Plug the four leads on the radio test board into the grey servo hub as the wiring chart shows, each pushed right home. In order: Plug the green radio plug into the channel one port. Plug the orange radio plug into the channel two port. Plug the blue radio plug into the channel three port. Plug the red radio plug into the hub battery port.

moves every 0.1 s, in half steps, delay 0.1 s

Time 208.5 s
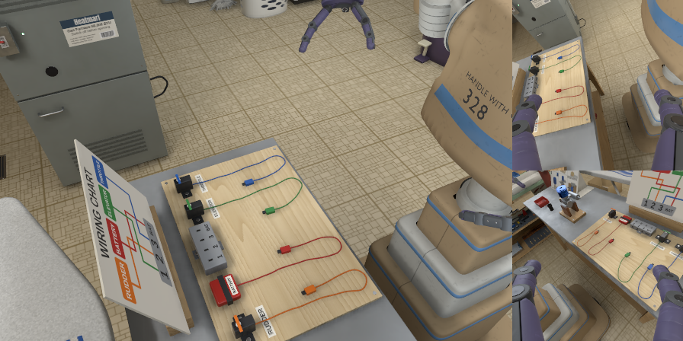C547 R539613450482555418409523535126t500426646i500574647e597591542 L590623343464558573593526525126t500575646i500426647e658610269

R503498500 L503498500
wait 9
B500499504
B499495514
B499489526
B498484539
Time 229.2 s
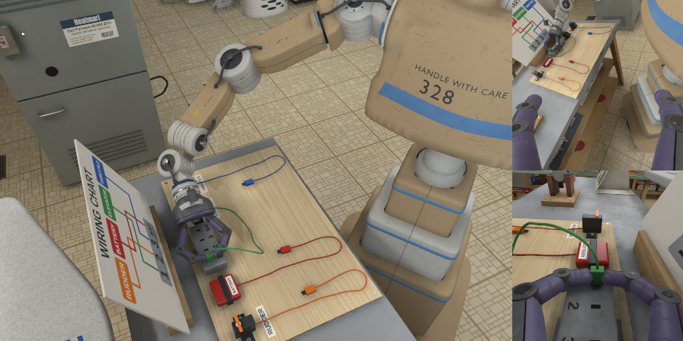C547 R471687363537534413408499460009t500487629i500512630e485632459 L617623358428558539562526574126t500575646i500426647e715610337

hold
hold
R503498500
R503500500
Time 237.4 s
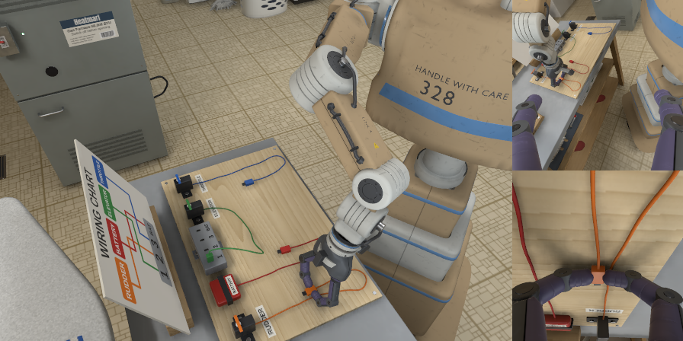C547 R522696349467593485542500409009t500488629i500513630e526601400 L618623358428558539562526574126t500575646i500426647e715610337

R496466505498504494500
R493454508495510486500
R489450508492516479500
R483448510491520474500
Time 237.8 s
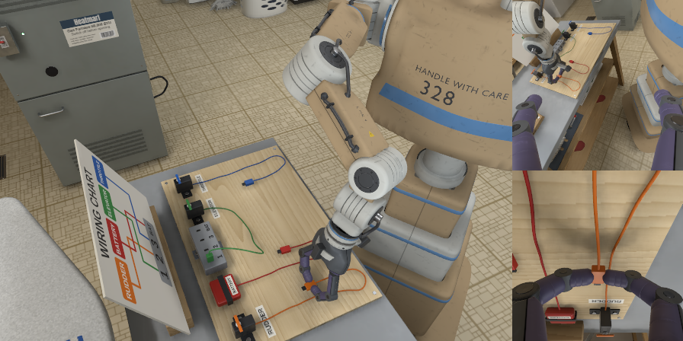C547 R522690350471594484539497408009t500488629i500513630e521596402 L618623358428558539562526574126t500575646i500426647e715610337

R478450514490522473500
R473452518488522471500
R470456520488520471500
R468460521491520472500
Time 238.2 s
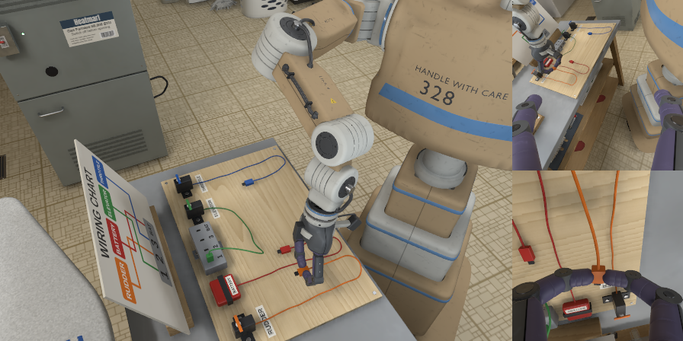C547 R517679352487597480522483404008t500488629i500513630e507591412 L618623358428558539562526574126t500575646i500426647e716610337

R464464522491522472500e447492560
R460466523488522471500
R458472527490520473500
R456476528490520473500
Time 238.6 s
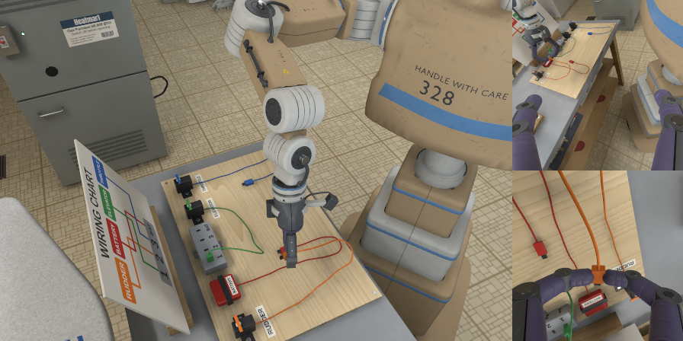C547 R510671356504596472501472404008t500488629i500513630e494589426 L618623358428558539562526574126t500575646i500426647e716610337

R455480527488522471500
R453484528490522470500
R452488526490520470500
R452492526490520473500
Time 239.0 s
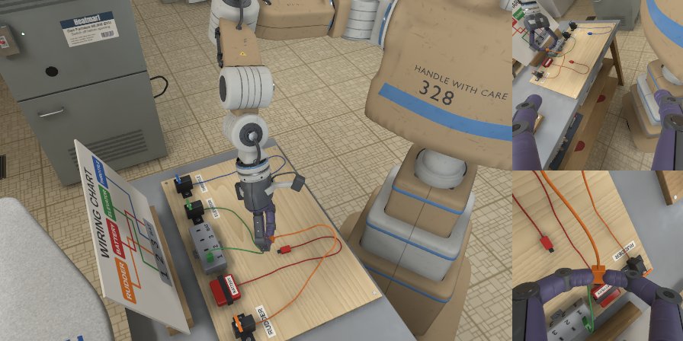C547 R501667362519591463479467408008t500488629i500513630e485593441 L617623358428558539562526574126t500575646i500426647e716610337

R454496525490520473500
R454498525490520473500
R451502525488522471500
R451506525488522471500
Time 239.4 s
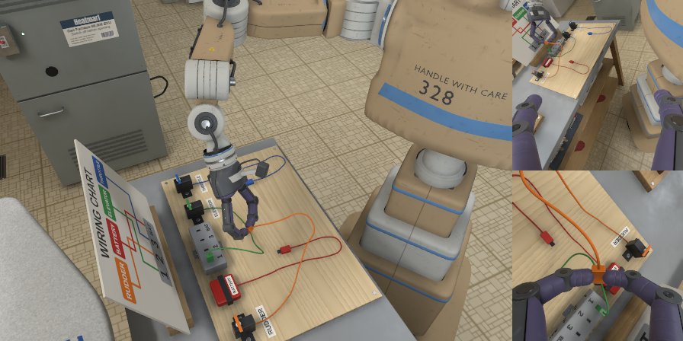C547 R490666366531582453458467415008t500488629i500513630e481598454 L617623358428558539562526574126t500575646i500426647e716610337

R453512521490522473500
R454518519490522473500
R456522515488522474500
R458526511488520474500
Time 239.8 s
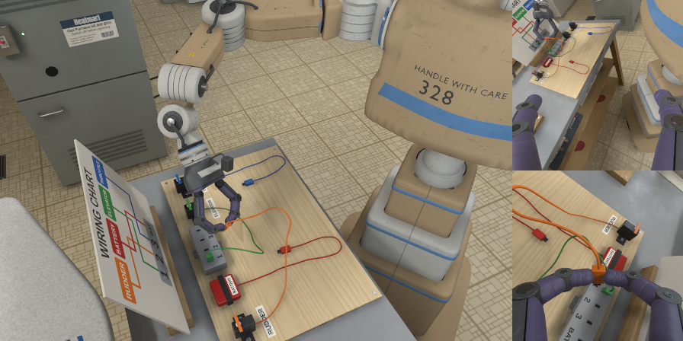C547 R480669370538571441438472427008t500488629i500513630e480605461 L617623358428558539562526574126t500575646i500426647e716610337

R463530508488522471500
R471532502487522472500
R478532501488522474500
R486528498488522474500
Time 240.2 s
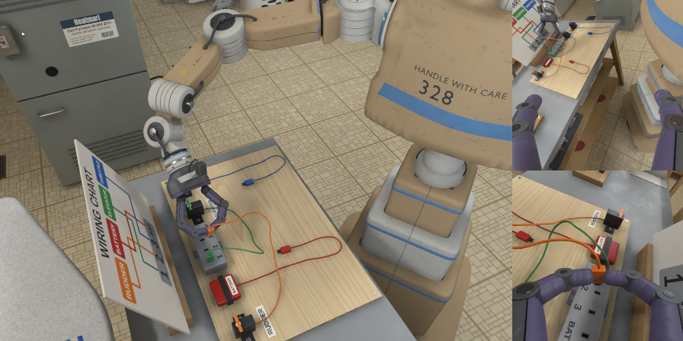C547 R471676371541556428422481440008t500488629i500513630e480614463 L617623358428558539562526574126t500575646i500426647e716610337

R492522496490522473500
R496518498490522473500
R499512498490518480500
R500506500492512486500
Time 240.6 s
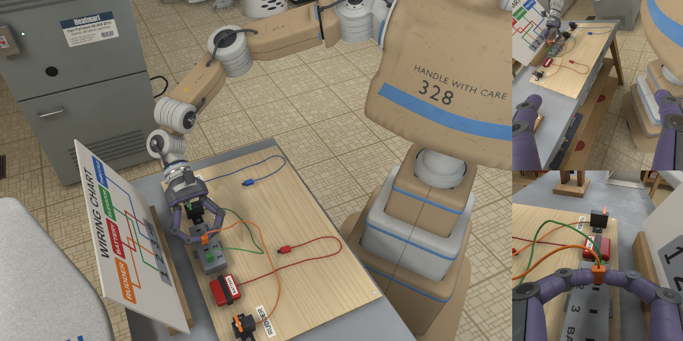C547 R468681370539542418411495455008t500488629i500513630e482624465 L617623358428558539562526574126t500575646i500426647e716610337

R503500500496506491500
hold
hold
hold
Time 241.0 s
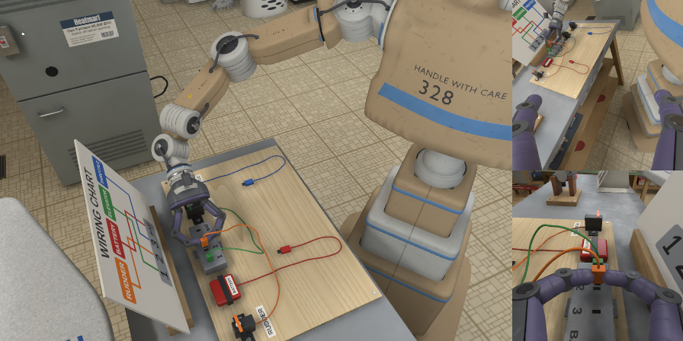C547 R468682370537536415408500460008t500488629i500513630e483628466 L617623358428558539562526574126t500575646i500426647e716610337

R501500502497502502500
R501506502494502502500
R502510503
R504510502
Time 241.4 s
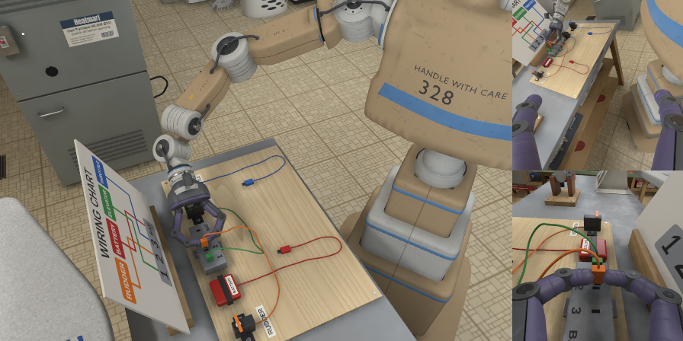C547 R468683370536535414408499461008t500488630i500513630e484629467 L617623358428558539562526574126t500575646i500426647e716610337

R503510500
R503510500
R501510502
R501512502
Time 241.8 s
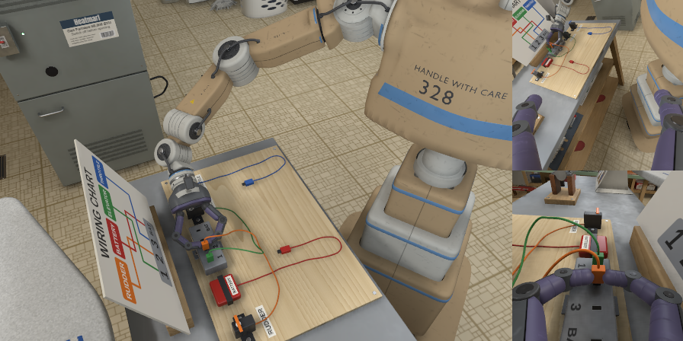C547 R468685370536534413408498461008t500488630i500513630e484631466 L617623358428558539562526574126t500575646i500426647e716610337

hold
hold
R501508502
hold
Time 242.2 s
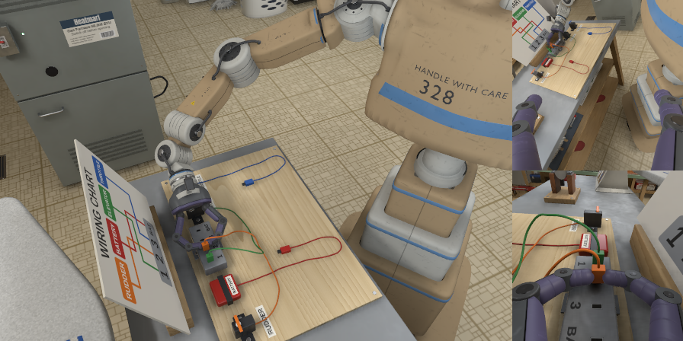C547 R468686370536534413408498461008t500488630i500513630e485631465 L617623358428558539562526574126t500575646i500426647e715610337

R501508502
R501506502
hold
R503506500500500500500
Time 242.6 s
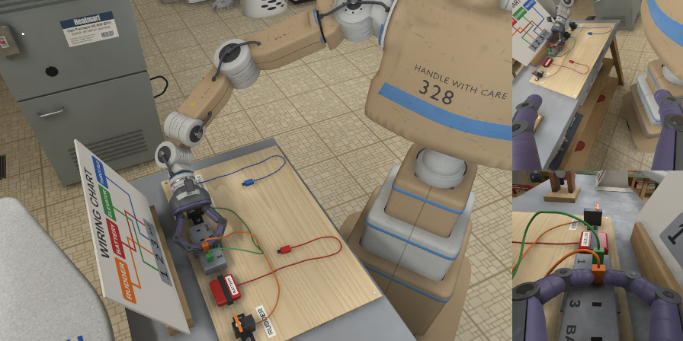C547 R468687370536534413408498461008t500488630i500513630e485632464 L617623358428558539562526574126t500575646i500426647e715610337

R503508500
hold
R501510502
hold
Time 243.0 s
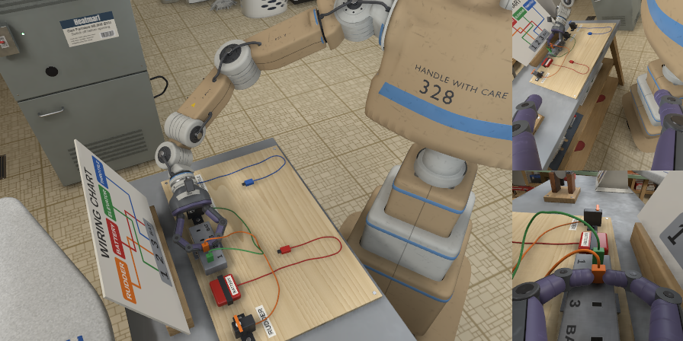C547 R468687370536534413408498461008t500488629i500513630e485632464 L617623358428558539562526574126t500575646i500426647e715610337

hold
R501504502
R501498502
R501496502
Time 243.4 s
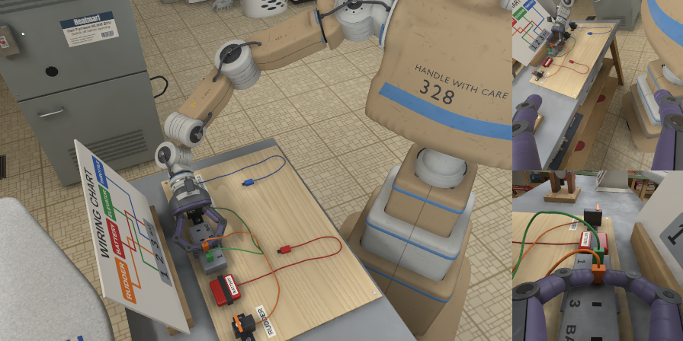C547 R468687370537534413408498461008t500488630i500513630e485632464 L617623358428558539562526574126t500575646i500426647e715610337

R501494502
hold
hold
R501498502
R501500502
